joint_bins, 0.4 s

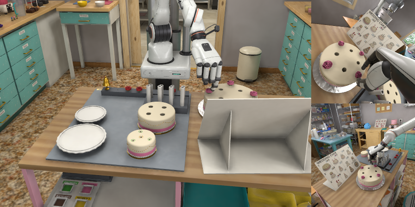R joints -24 8 110 -2 29 -15, 598 270 131, 0 0 -100, 89 46 0, 22, tips 22 36 177, 22 97 178, 9 62 105, -14 57 94, -30 56 85. Torso joints 460. Base. Camera 1763 181 694, -86 -11 -50, -12 99 -2

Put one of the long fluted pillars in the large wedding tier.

128 127 126 126 132 127 41 128 128 128 128 128 128 128 128 128 128 128 128 128 128 128 128 128 128 128
